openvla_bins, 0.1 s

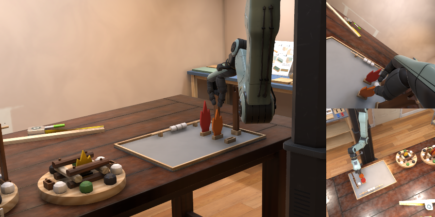R 217 -27 1815, 2 95 31, -52 -25 82, 5, tips 19 39 149, 21 74 150, 8 53 89, -13 48 80. Base. Camera 1504, -5 -97 -25

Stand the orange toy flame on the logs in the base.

128 133 129 128 128 128 12 128 128 128 128 128 128 128 128 128 128 128 128 128 128 128
